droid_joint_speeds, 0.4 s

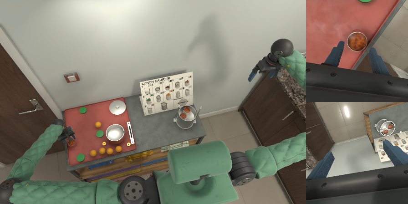R joints 168 83 -131 121 -63 116 -138, 473 -508 695, 0 0 -100, 0 100 0, 110. L joints 86 79 -116 99 88 -65 40, 606 632 93, -9 -4 -100, -33 94 0, 56. Torso joints 878. Base. Camera -71 227 1611, 49 -14 -86, -23 -97 3

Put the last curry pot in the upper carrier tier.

[0.00, 0.00, 0.00, 0.00, 0.00, 0.00, 0.00, 0.00, -0.15, -0.10, -0.04, -0.11, -0.01, 0.19, 0.00, 0.40, -0.001, 0.000, 0.000, 0.000]
